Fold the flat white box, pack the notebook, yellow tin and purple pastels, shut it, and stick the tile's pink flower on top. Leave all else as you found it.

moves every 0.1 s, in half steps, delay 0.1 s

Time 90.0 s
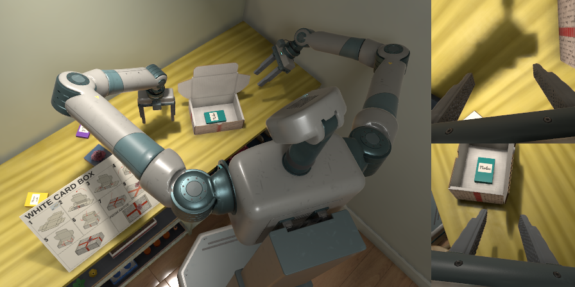C560 R572803508444582487480502598056e669719463 L464815454501600500599499515105e420703393

L369498443499504502500e437522399
L371500437499504502500e444520400
L375504430499504502500e453508405
L380506423500504500500
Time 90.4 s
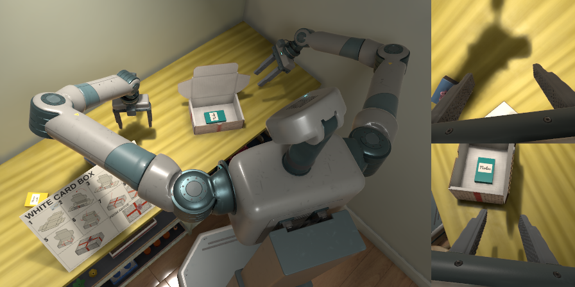C560 R572803508444582487480502598056e668718463 L442815445501600500599499513105e409706375

L385508417500504500500
L390510411500504500500
L393512406500504503500e470524392
L396512403500504503500
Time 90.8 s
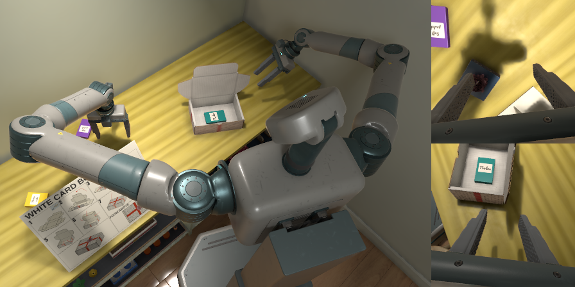C560 R572803508444582487480502598056e668718463 L423817432501600500599499510105e403707357

L397512401499504502500
L397512401500504500500
L397514401500504500500
L397514404500504500500
